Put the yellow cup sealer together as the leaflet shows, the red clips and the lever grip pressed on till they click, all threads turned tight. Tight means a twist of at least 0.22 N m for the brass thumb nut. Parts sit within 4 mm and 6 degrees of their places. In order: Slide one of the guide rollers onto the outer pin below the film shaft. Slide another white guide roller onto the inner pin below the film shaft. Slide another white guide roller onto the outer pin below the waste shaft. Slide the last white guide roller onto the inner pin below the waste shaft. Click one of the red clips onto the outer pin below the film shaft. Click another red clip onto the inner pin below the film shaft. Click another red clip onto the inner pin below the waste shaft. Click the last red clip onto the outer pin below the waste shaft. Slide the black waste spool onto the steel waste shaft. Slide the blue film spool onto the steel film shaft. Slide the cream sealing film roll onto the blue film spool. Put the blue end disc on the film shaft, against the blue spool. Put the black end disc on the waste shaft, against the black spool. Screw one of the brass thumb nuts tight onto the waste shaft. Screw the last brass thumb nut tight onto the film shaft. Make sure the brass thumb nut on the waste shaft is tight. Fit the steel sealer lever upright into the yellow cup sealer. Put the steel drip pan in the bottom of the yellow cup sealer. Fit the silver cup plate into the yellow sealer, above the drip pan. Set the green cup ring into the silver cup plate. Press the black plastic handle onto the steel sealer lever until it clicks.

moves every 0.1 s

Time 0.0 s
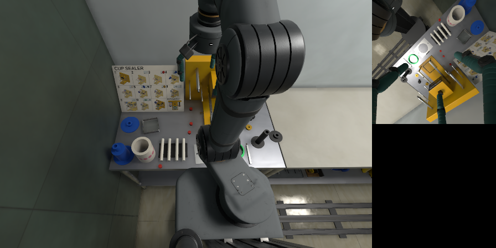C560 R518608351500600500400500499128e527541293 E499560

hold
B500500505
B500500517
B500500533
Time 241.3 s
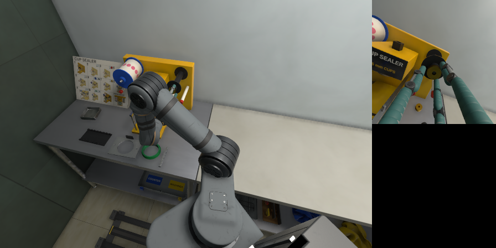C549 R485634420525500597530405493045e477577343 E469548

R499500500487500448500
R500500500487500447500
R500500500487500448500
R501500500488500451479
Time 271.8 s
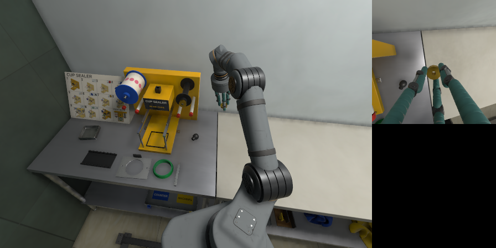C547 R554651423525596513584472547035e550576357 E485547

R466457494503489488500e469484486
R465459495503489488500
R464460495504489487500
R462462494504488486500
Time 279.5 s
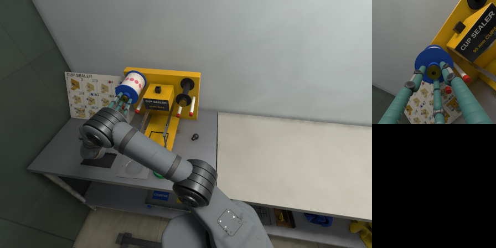C547 R426635411514501599598512486045e450589324 E485547

R500500500492500446500
R500500500493500447500
R500500500493500447500
R500500500493500446500
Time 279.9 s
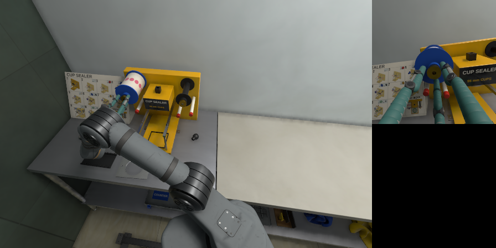C547 R426635411514501599576435489045e448588323 E485547

R500500500493500446500
R500500500492500446500
R500500500492500447500
R500500500492500447500
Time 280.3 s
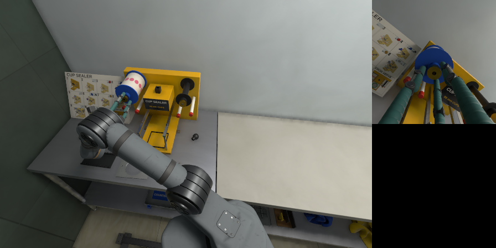C547 R426635411515501599505400500045e447588323 E485547

R500500500493499450479
R500500500496499467500
R500500500498500486500
hold
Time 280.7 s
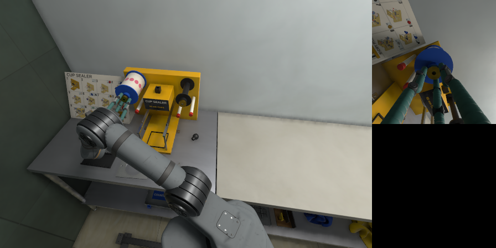C547 R426635411514500599465407506036e447588322 E485547

R499501500500500503500
R499501500504500523500
R499501500506500543500
R499501500507500553500
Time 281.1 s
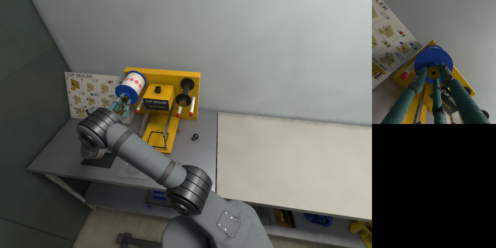C547 R426635411514500599507400499035e447588323 E485547

R499501500508500555500
R499500500508500554500
R499500500507500554500
R499500500507500554500
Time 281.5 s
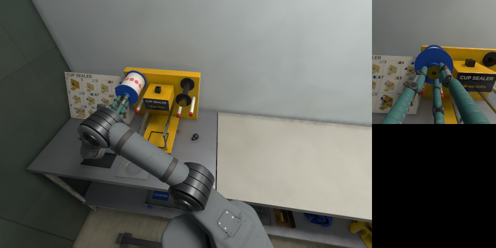C547 R426635411514500599577437489035e448588323 E485547

R499500500508500555500
R500500500508500555500
R500500500507500554500
R500500500507500554500
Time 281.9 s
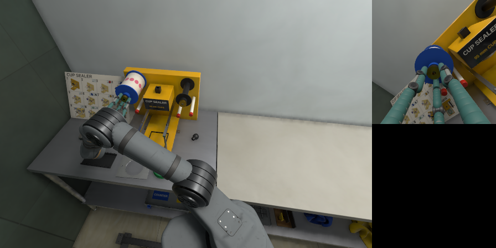C547 R426635411514500599598515486035e449589324 E485547

R500500500507500554500
R500500500507500555500
R500501500507500554500
R500501500507500554500
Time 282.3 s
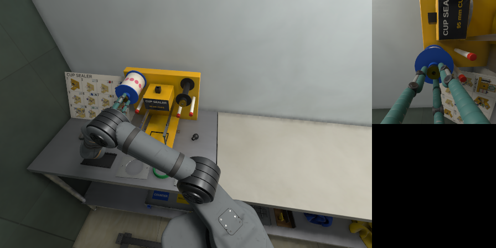C547 R426635411514500599555583492035e451590325 E485547

R500501500507500554500
R501501500507500554500
R501501500507499554500
R500501500507499555500
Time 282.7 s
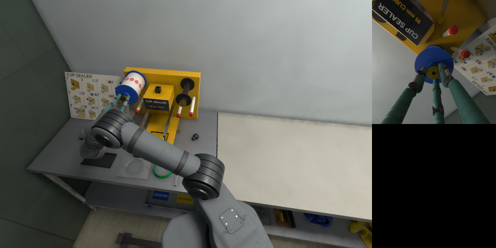C547 R426634411514500599477597503035e453592325 E485547

R500502500507500555500
R500502500507500554500
R500502500507499553500
R500502500507499554500
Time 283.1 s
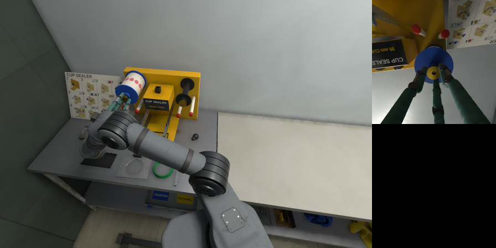C547 R426634411514500599413548512035e456594326 E485547

R500502500507500554500
R500502500507500554500
R500502500508500554500
R499502500508500554500
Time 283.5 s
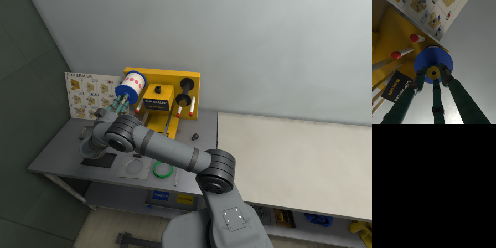C547 R426634411514500599406468514035e459598326 E485547

R499502500507500554500
R499502500507500554500
R499501500507500550500
R499501500504500532500
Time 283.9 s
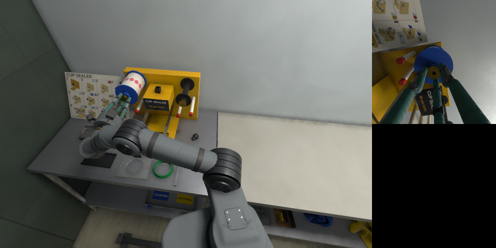C547 R426635411514500599453412507035e463603326 E485547

hold
R499501500
R499501500500500500500
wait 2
R499501500499500498510
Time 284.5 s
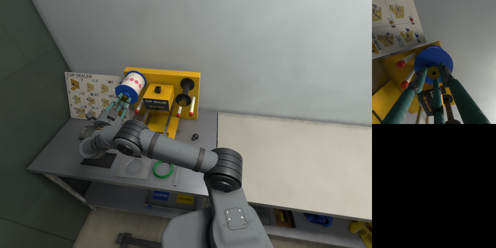C547 R426635411514500599457410506035e463604326 E485547

R499501500499500493500
R499501500496499475500
R500500501494500457500
R501499500493500449500
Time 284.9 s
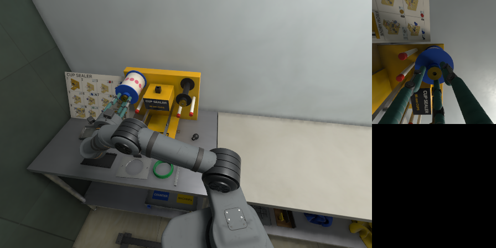C547 R426635411514500599428431510045e462601326 E485547

R500500500493500448500
R500500500492500448500
R500500500492500447500
R500500500493500447500
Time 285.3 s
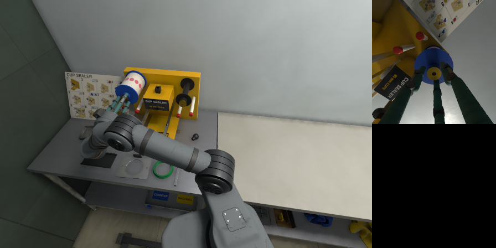C547 R426635411513500599401504513045e459597326 E485547

R500500500493500448500
R500500500492500448500
R500500500492500448500
R500500500493500447500
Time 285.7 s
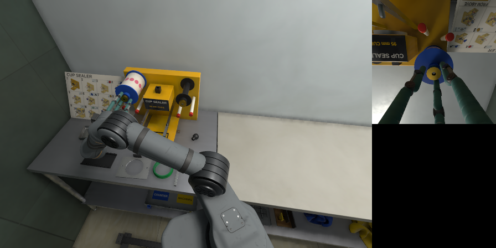C547 R426635411513501599434575508045e456593326 E485547

R500500500493500448500
R500500500493500447500
R500500500493500447500
R500500500493500447500
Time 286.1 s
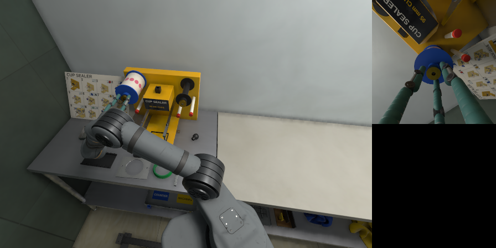C547 R426635411513500599508600499045e453591325 E485547

R500500499492500447500
R500500499493500448500
R500500500493500448500
R500500501493501448500
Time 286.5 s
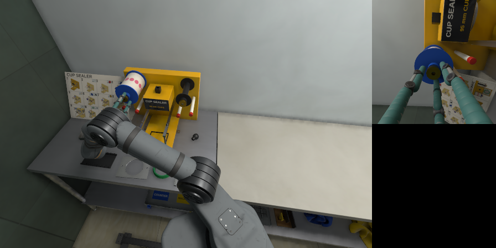C547 R426635411513501599577563489045e451590325 E485547

R499500500493500447500
R499500499493500447500
R500500500493500447500
R501500500493500447500
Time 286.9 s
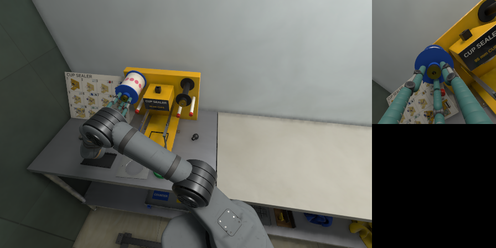C547 R426635411514500599598488486045e449589324 E485547

R501500500492500447500
R500500500493500448500
R499500500493500448500
R500500500493500447500
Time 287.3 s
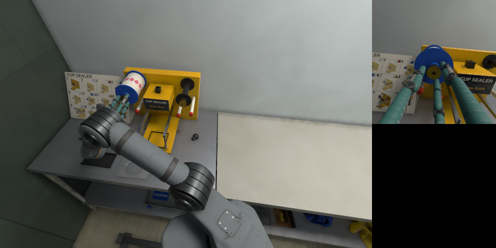C547 R426635411514500599560420492045e448589323 E485547

R500500500492500447500
R500500500492500447500
R500500500493500451479
R500500500496500468500
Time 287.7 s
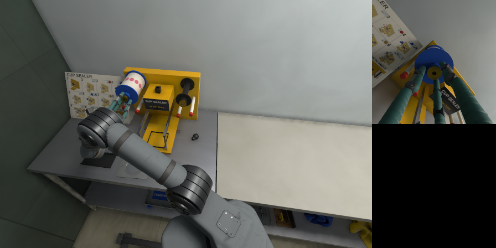C547 R426635411514501599487401503043e447588323 E485547

R500500500498500486500
hold
R500500500500500503500
R500500500503500522500
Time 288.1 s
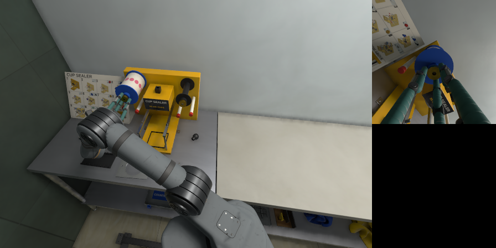C547 R426635411514500599476403504035e447588323 E485547

R500500500506500543500
R500501500508500552500
R500501500508500553500
R500501500507500553500
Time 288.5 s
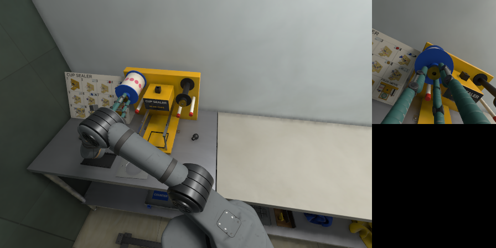C547 R426635411514500599545411494035e448589323 E485547

R500501500507500553500
R500501500507500553500
R500501500507500553500
R500501500507500554500
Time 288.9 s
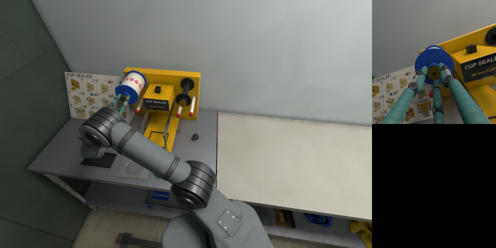C547 R426635411514500599595472486035e449589324 E485547

R500501500507500553500
R500502500507500553500
R500502500507500554500
R500502500507500554500
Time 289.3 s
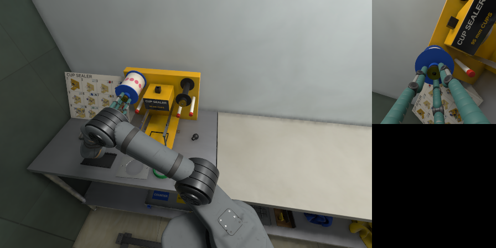C547 R426634412514500599585551488035e450590325 E485547

R500502500507500553500
R500502500507500553500
R499502500507499553500
R499502500507499553500
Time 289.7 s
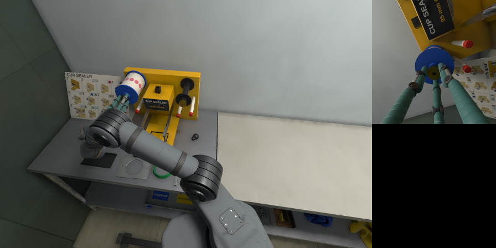C547 R426634412514500599523597497035e453592325 E485547

R499502500507499553500
R499502500507499553500e504500500
R499501500507499554500
R499501500507499554500
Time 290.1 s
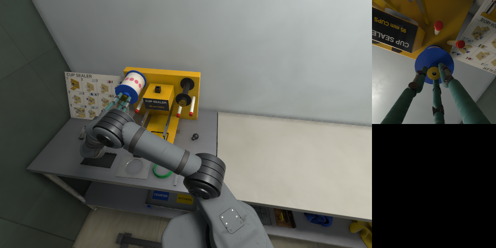C547 R426634412514500599446583508035e454592326 E485547

R499501500507499553500
R499501500507499553500
R499501500508499553500
R499501500508499553500
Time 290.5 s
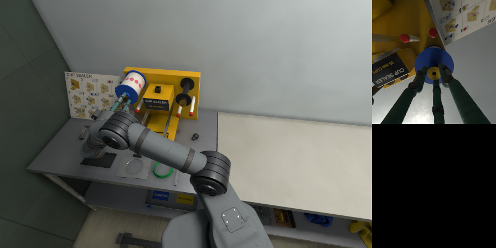C547 R426634412514500599403518514035e457595326 E485547

R499500500507499554500
R499500500508500554500
R499500500508500553500
R500500500508500553500
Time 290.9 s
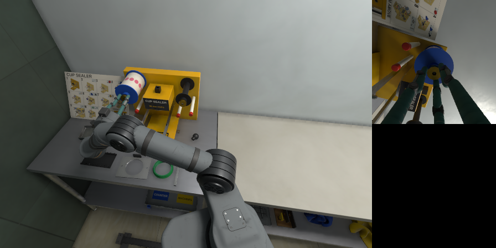C547 R426634412514500599421440512035e460599326 E485547

R500500500507500550500
R500500500504500531500
hold
R500500499500500501500
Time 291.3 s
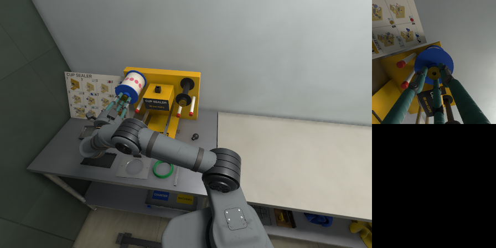C547 R426634412514500599457410506035e463602326 E485547

hold
R500500500500500500510
R500500500500500499500
R500500500499500493500
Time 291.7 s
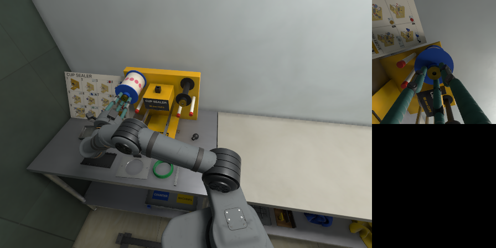C547 R426635412514500599457410506042e463602326 E485547

R500500500496500475500
R500500500494500457500
R500500500493500448500
R500500500492500446500
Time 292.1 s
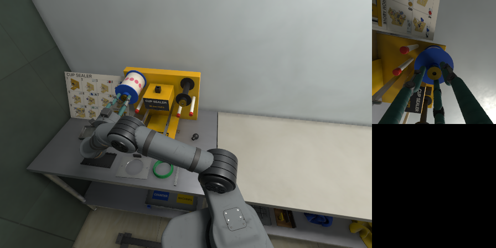C547 R426635412514500599416447512045e460599326 E485547

R500500500492500446500
R500500500492500446500
R500500500492500446500
R500500500492500447500
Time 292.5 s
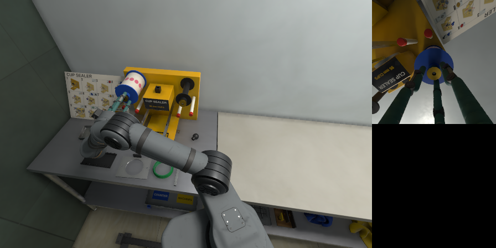C547 R426635412514500599405527513045e457595326 E485547

R500500500492500447500
R500500500493500447500
R500500500493500447500
R500500500492500446500
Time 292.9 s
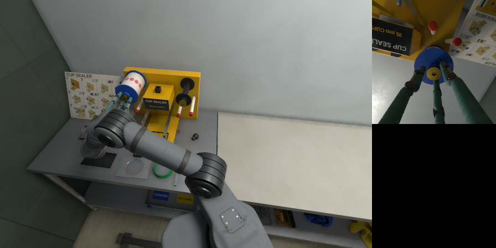C547 R426635412514500599453588506045e454592326 E485547

R500500499492500446500
R500500499493500447500
R499500500493500447500
R500500500492500447500
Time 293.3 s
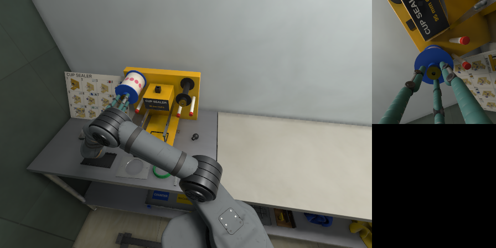C547 R426634412514500599532595495045e452590325 E485547

R500500500492500446500
R500500500493500446500
R500500500493500447500
R500500500493500447500
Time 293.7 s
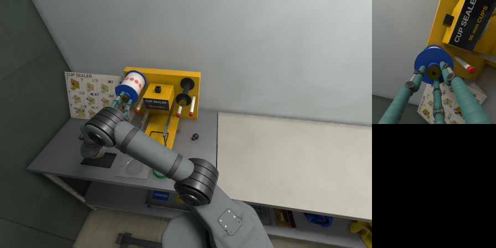C547 R426635412514501599590541487045e450589324 E485547

R500500500493500447500
R500500500492500446500
R500500500492500446500
R500500500493500446500
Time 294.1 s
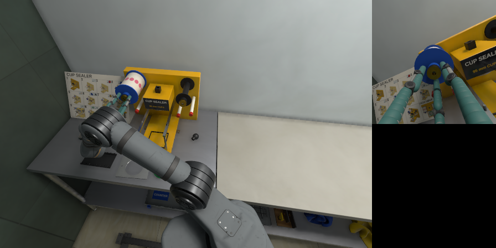C547 R426634412514501599591462487045e449588324 E485547

R500500500493500446500
R500501500493500447500
R500500500492500446500
R500500500492500446500
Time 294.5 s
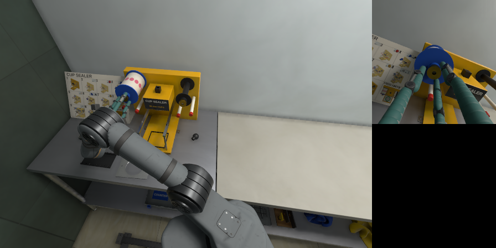C547 R426635412514500599534406495045e448588323 E485547

R500500500493500447500
R499500499493499450479
R500500500495500467500
R500500500498500486500
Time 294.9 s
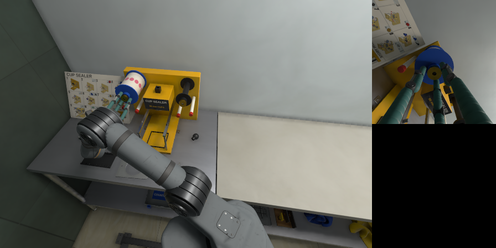C547 R426634412514500599468406505040e447588323 E485547

hold
R500501500500500504500
R500500500503500523500
R500500500506500543500
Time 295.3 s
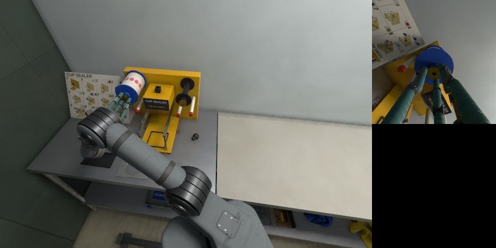C547 R426634412514500599478403503035e447588323 E485547

R500501500508500553500
R500501500508500554500
R500501500507500554500
R501501500507500554500
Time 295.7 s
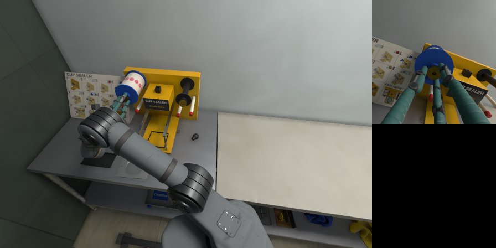C547 R426634412514500599555417492035e448588323 E485547

R500501500507500554500
R500501500507500554500
R500502500507500554500
R500502500507500555500
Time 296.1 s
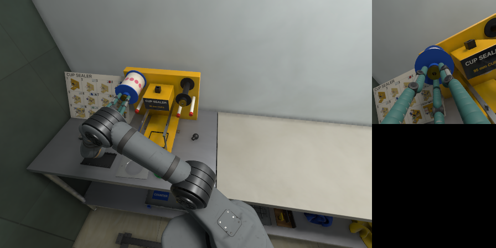C547 R426634412514500599598484486035e449589324 E485547

R500502500507500554500
R500502500507500554500
R500502500507500554500
R500502500507499554500
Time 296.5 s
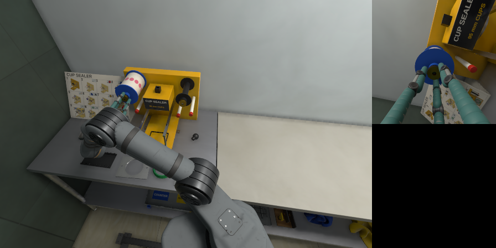C547 R426634412514500599577563489035e451590325 E485547

R499502500507499554500
R499502500507499554500
R499502500507499554500
R499502500507499554500
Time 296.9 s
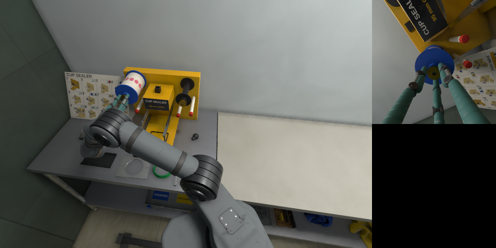C547 R426634412514500599507600499035e453591325 E485547

R499501500507499554500
R499501500507499554500
R499501500507499554500
R499501500508499555500e505504501
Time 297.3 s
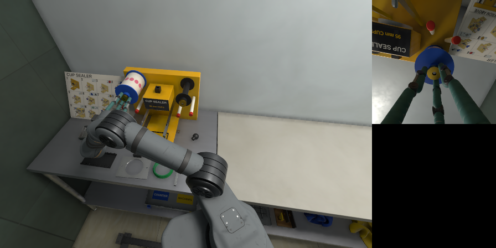C547 R426634412515500599432573510035e455594326 E485547

R499501500508499554500
R499501500508499554500
R499500500508499554500
R499500500508499554500
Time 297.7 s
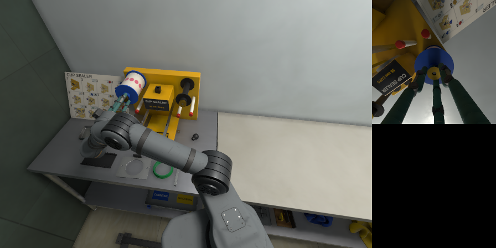C547 R426635412514500599401499514035e458596326 E485547

R499500500508499554500
R500500500508500554500
R500500500508500554500
R500500500507500551500
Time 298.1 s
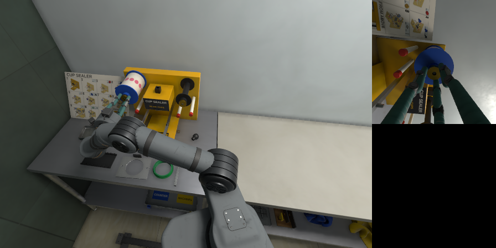C547 R426635412514500599434426510035e462601326 E485547

R500500500505500532500
hold
hold
hold
